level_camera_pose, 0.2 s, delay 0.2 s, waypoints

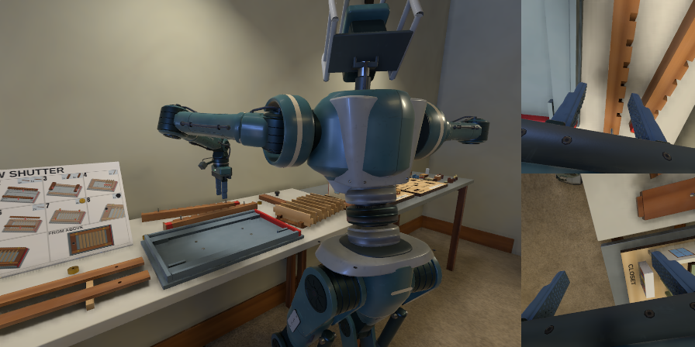R 527 230 1070, 0 100 -1, -60 1 80, 110. L -165 280 993, 0 100 0, -49 0 87, 56. Base. Camera 388, 0 19 98, 100 0 0
R632558518500600499440501580110 L459570498500600500451500587056 B500500500

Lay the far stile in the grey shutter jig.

R632557517 L451575499500600500438500578056
